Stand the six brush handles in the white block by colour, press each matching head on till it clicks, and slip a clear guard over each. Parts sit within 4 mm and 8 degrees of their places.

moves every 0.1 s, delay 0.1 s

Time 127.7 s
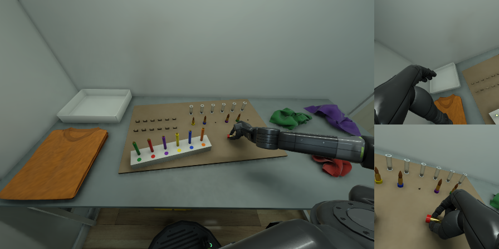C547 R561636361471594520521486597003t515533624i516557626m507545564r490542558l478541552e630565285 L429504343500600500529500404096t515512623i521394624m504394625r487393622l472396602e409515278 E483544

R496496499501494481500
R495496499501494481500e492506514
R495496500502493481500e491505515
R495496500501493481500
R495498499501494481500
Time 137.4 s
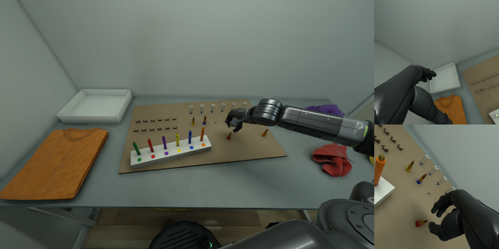C547 R559622362507599508468495594016t515533623i524564625m506563625r490540564l479540557e628563289 L429504343500600500529500404096t515512623i521394624m504394625r487393622l472396602e409516278 E483544

R499520498i500502500r500500502l500500502
R499525498
R499525498
R499522499
R499516499
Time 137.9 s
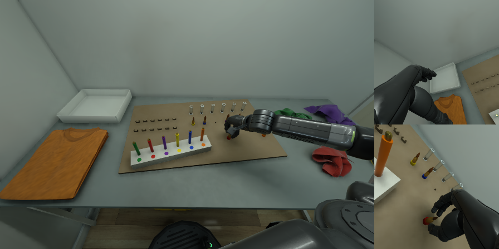C547 R559633361507599508468495594024t515527625i524566625m506566625r490540566l479539559e627566290 L429504343500600500529500404096t515512623i521394624m504394625r487393622l472396602e409516278 E483544

R499509499
R500503499
hold
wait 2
R499499499t500504500i500498500m500498500
R499500499t500506500i500495500m500496500
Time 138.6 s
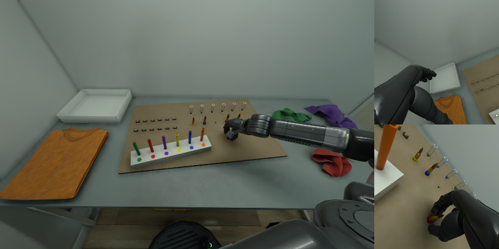C547 R559637361507599508468495594024t515527625i524566625m506566625r490540566l479539559e626568291 L429504343500600500529500404096t515512623i521394624m504394625r487393622l472396602e409516278 E483544

Rt500506500
Rt500505500i500495500m500496500
Rt500505500i500495500m500496500
Rt500505500i500495500m500496500
Rt500505500i500495500m500496500
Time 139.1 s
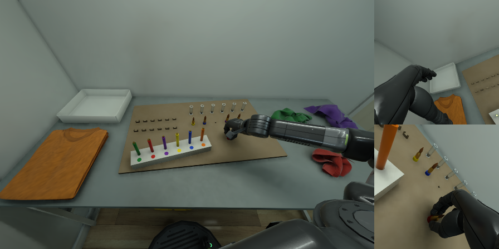C547 R559638361507599508468495594010t515535625i524559625m506561625r490540566l479539559e626568291 L429504343500600500529500404096t515512623i521394624m504394625r487393622l472396602e409516278 E483544

Rt500500499m500501500
Rt500505498i499498499m500498499
Rt501510496i499497498m500496498r500500498l500500498
Rt501512496i499497498m500495498r500500497l501500497
R499497499t501509498m500496499r500500497
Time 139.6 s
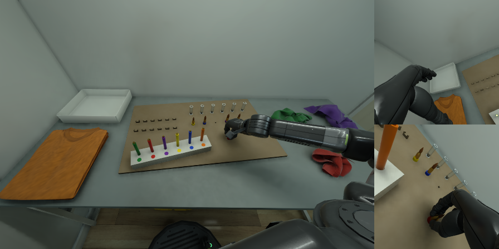C547 R559638361507599508468495594007t515536624i524557625m506559625r490540565l479539559e626568291 L429504343500600500529500404096t515512623i521394624m504394625r487393622l472396602e409516278 E483544

R499491499t501507498m500496498r500500497l501501498
R499481499t501507498r500500497l500500498
R498467499501497500500t501508498r500500497l500500498
R496455498500494500500
R491446496500490500500r500500497l500501498
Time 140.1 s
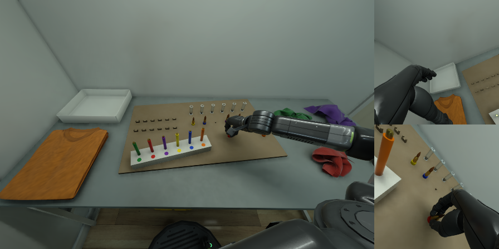C547 R559631361506599508466495594006t515537624i524557625m506559625r490540561l479540555e627566290 L429504343500600500529500404096t515512623i521394624m504394625r487393622l472396602e409516278 E483544

R483443494500486500500t501509497l500501498
R475446491500484500500i499496499m500495498r500501498l500501498
R466451489500483500500r500501498l500501498
R458460487500483500500t501509497i499495499e486498523
R451467486500484500500i499495498r499501499e481499530
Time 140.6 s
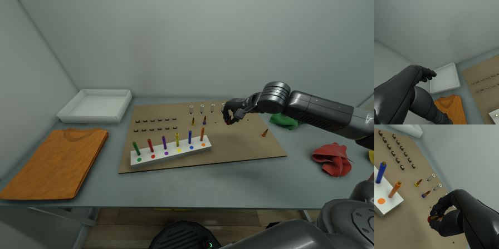C547 R550605358505599510446494584006t515538624i524557625m506559625r491541557l478541552e627562291 L429504343500600500529500404096t515512623i521394624m504394625r487393622l472396602e409516278 E483544

R447477484500484500500t501510497
R444485483500484500500r499502499
R443491483500483500500
R442495483500483500500
R442499482500484500500m500494498
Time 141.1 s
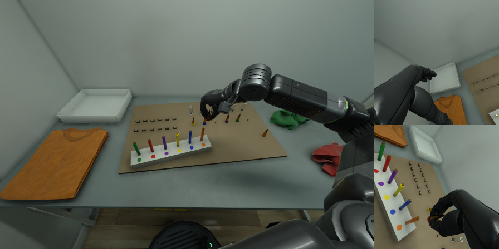C547 R523595351502599511424495565006t515538624i524557625m506559625r490542556l478542551e615563308 L429504343500600500529500404096t515512623i521394624m504394625r487393622l472396602e410516278 E483544

R441502482500484500500e459505532
R442504482500484500500e457504529
R442504483500483501500e454505526
R442504483500483501500e452506523
R443505483500484501500
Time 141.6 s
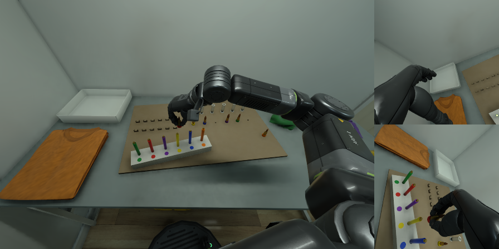C547 R495596343499599510409495541006t515537624i524557625m506559625r490543556l478542551e593566323 L429504343500600500529500404096t515512623i521394624m504394625r487393622l472396602e410516277 E483544

R446507483500486500500
R452508485500489500500
R464508488501493501500
R478507492501497501500
R491504496
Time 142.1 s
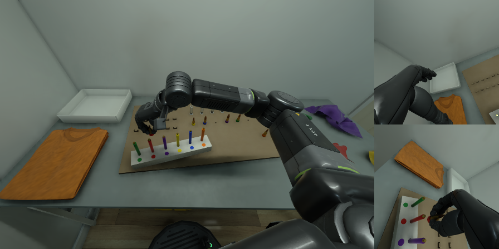C547 R469600336497599510402495520006t516537624i524557625m506559625r490543556l478542551e571569331 L429504343500600500529500404096t515512623i521394624m504394625r487393622l472396602e410516277 E483544

hold
R501500500
hold
hold
R500499499
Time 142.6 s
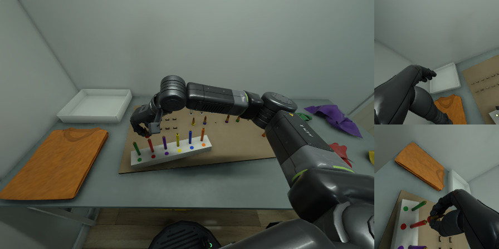C547 R467601335497599510402495519006t516537624i524557625m506559625r490543556l478542551e569570331 L429504343500600500529500404096t515512623i521394624m504394625r487393622l472396602e410516277 E483544

hold
R500501499499500499500
R501503499499500498500
R501505499499500497500
R501505499
R501505499499500498500
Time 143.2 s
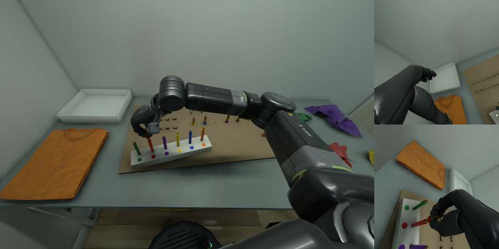C547 R467603335499600509402497520006t516537624i524557625m506559625r490543556l478542551e568570331 L429504343500600500529500404096t515512623i521394624m504394625r487393622l472396602e410516277 E483544

R501505499
R500505499
R500505499
R501505499
R501506499
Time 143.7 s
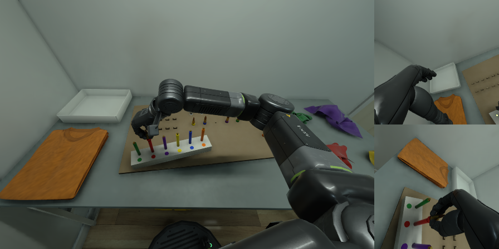C547 R467606335501600508402499520006t515537624i524557625m506559625r490543556l478542551e567572331 L429504343500600500529500404096t515512623i521394624m504394625r487393622l472396602e410516277 E483544

R502507499
R502509499
R502510499
R502511499
R503512498
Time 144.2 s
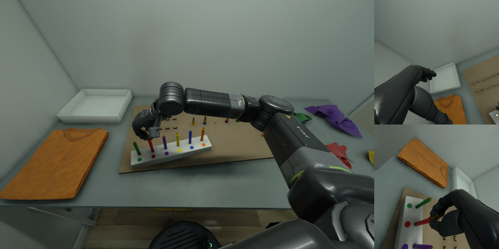C547 R467607335500600509402498519005t516537624i524556625m506558624r490543556l478542551e568573331 L429504343500600500529500404096t515512623i521394624m504394625r487393622l472396602e410516278 E483544

R504514498
R504515499t501511496m500496499
R504515499
R504517499
R504519498
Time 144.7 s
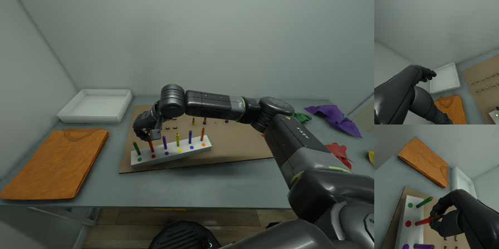C547 R467609335499600509402497519005t516537624i523556625m506558623r490543556l478542551e569574331 L429504343500600500529500404096t515512623i521394624m504394625r487393622l472396602e410516278 E483544

R504521499
R500500501500500499500
R500499501499500498500
hold
R501501499
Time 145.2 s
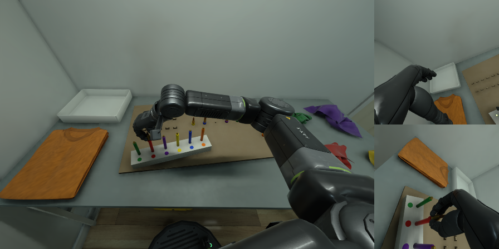C547 R467608335499600509402497519005t516537624i523556625m506558624r490543556l478542551e568574331 L429504343500600500529500404096t515512623i521394624m504394625r487393622l472396602e410516278 E483544

hold
hold
hold
R501500499499500499500t500508498i499497499m500497499
Rt500502500i500499500m500499500
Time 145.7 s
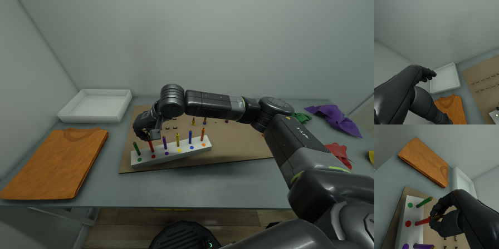C547 R467608335499600509402498519005t516537624i523556625m506558624r490543556l478542551e568574330 L429504343500600500529500404096t515512623i521394624m504394625r487393622l472396602e410516278 E483544

R501499499500500499500t500499500i500501500m500501500
Rt500499500i500501500m500502500
Rt500498499i500502500m500502500
R500498499t500498500i500503500m500503501
R500492500t500493500i500508500m500507501r500499502l500499502
